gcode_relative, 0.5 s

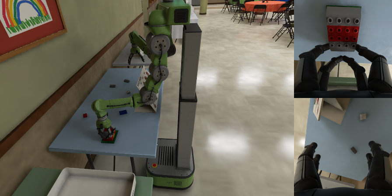R 360 -487 1043, 0 0 -100, 90 43 0, 126, tips 18 -74 147, 18 74 147, -18 74 147, -18 -74 147. L 438 329 826, 1 0 -100, -100 -3 0, 58, tips 18 36 146, 18 -38 145, -18 -5 147, -18 5 147. Base. Camera -1 1152 1680, 14 -83 -54, -99 -13 -6

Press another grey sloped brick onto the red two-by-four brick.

T1 G91 G1 X0.0 Y0.3 Z0.1
T2 G91 G1 X0.0 Y0.0 Z0.0 A0.0 B0.0 C0.0 S81.1
T2 M100 (thumb) 0.0 16.9 2.3
T2 M100 (index) 0.0 -23.0 3.3
T2 M100 (middle) 0.0 -19.0 9.0
T2 M100 (ring) 0.0 20.0 10.0
